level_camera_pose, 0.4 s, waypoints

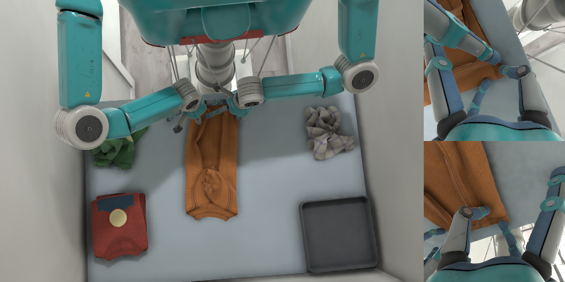R -49 1110 245, 11 99 0, -28 3 96, 25, tips 0 -19 123, 96 0 108, 0 19 123, -96 0 109. L 78 1110 252, -12 99 0, -29 -3 96, 25, tips 0 19 123, 96 0 108, 0 -20 123, -96 0 108. Base. Camera 1932, 0 99 13, 100 0 0
R488777311511599500472503596025t500500500i500500500m500500500r500500500 L520778313488599500471497596025t500500500i500500500m500500500r500500500 B500500500

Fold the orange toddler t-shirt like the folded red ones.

R488778311511599500473503596025i501500500m500501500r499500500 L519779313488599500471497596026m500499500
